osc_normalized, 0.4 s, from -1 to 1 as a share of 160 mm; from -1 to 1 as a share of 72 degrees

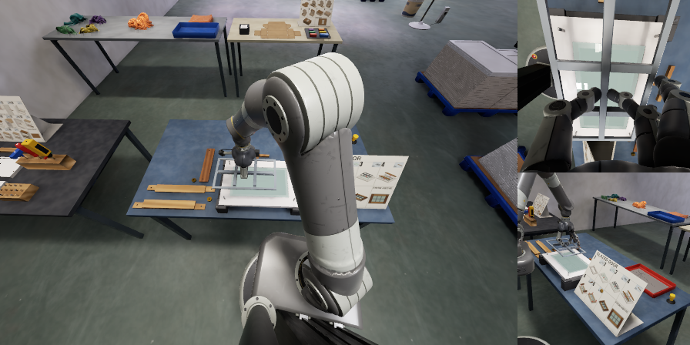R 444 320 991, 0 1 -100, 99 16 0, 8, tips 0 -16 175, 30 94 176, 0 15 177, -30 95 177. Base. Head 11 57. Camera 9 170 1681, 53 10 -84, 19 -98 0

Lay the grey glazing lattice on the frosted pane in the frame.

[0.125, -0.371, -0.205, 0.000, 0.000, 0.000, 1.00, 0.000, 0.000, 0.000, 0.000, 0.000, 0.000, 0.000, 0.000, 0.000, 0.000, 0.000, 0.000, 0.000, 0.000, 0.000, 0.000, 0.000]
